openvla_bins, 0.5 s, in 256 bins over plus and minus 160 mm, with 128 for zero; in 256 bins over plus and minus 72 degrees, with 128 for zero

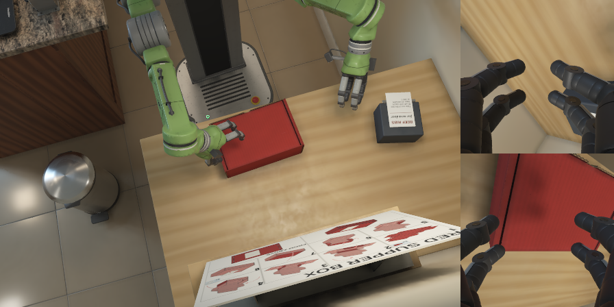R -13 -27 1168, 42 4 91, 68 -68 -28, 76, tips 18 -46 146, 18 46 147, -18 46 147, -18 -46 146. L 348 -151 1160, 1 84 55, 48 -48 73, 25, tips 19 21 146, 18 -20 147, -18 -20 147, -18 21 146. Base. Camera 1253, -8 -29 -95

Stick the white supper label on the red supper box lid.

121 139 124 135 136 145 154 128 128 128 128 128 128 128 128 128 128 128 128 212 86 174 100 102 117 52 128 128 128 128 128 128 128 128 128 128 128 128 128 128 128
